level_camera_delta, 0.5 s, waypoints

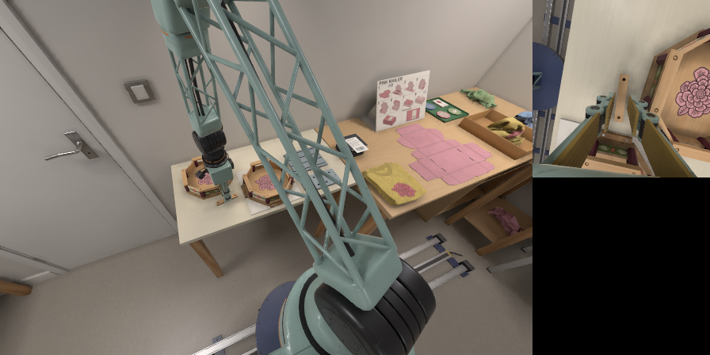R -190 764 514, 0 100 0, -48 0 88, 28. Camera 807, 0 78 63, 100 0 0

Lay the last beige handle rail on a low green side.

R499518500
